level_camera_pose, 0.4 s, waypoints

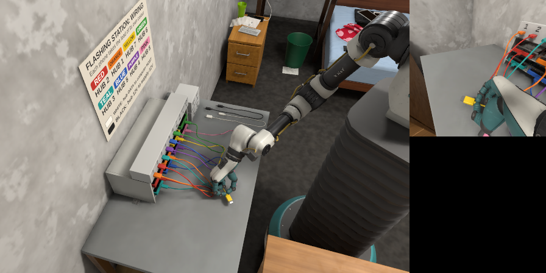R 75 954 536, 17 88 -43, -93 0 -35, 0, tips 18 37 107, 19 52 108, 7 44 66, -10 42 59, -22 41 53. Base. Camera 1768, 0 76 65, 100 0 0
R519739384517588457407500465000t500500500i500500500m500500500r500500500l500500500 B500500500

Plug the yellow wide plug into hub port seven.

R519737384517588456407500464000t501510494i502490493m500501497r500501497l500501499 B500500501
